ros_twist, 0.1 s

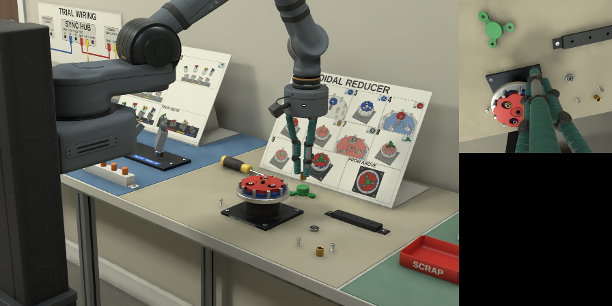R 569 -162 105, 1 0 -100, 53 -85 1, 13. Base. Camera -650 -1079 655, 69 65 -32, 69 -72 1

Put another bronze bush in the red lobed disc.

twist: {linear: {x: -0.222, y: 0.137, z: 0.026}, angular: {x: 0.03, y: 0.01, z: 0.11}}
gripper: {position: 0.008}
cmd_vel: {linear: {x: 0.000, y: 0.000}, angular: {z: 0.00}}
